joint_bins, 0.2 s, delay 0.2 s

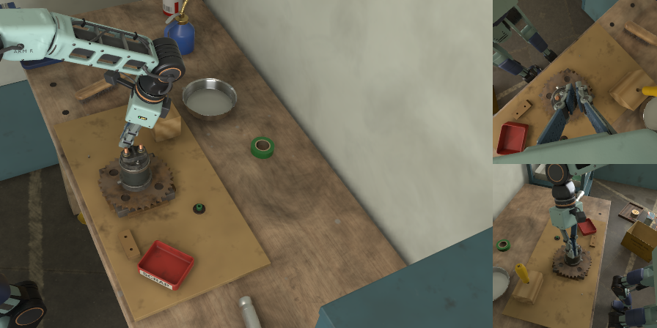R joints -3 25 -1 96 17 74 -157, 464 95 151, -25 27 -93, 48 87 12, 8. Torso joints 357. Camera 225 -786 1125, 35 55 -76, 89 -46 8

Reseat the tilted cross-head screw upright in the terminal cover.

128 129 128 127 128 129 128 16 128
